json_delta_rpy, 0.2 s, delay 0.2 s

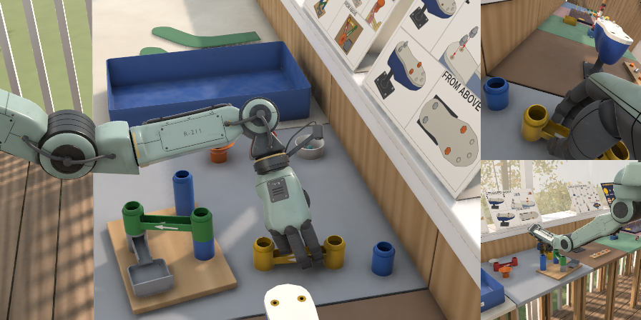R 750 -341 33, 28 -15 -95, -47 -88 0, 20, tips 20 36 148, 31 75 150, 8 75 150, -13 49 73. Base. Camera 213 -1124 857, 38 74 -55, 88 -47 -3

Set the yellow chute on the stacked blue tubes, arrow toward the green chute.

{"arm": {"position": {"x": -4.2, "y": 4.5, "z": 22.4}, "rotation": {"roll": 0.0, "pitch": 0.0, "yaw": 6.6}, "grip": 0.05, "ring": {"ring_x": 0.0, "ring_y": 0.8, "ring_z": -2.5}}}
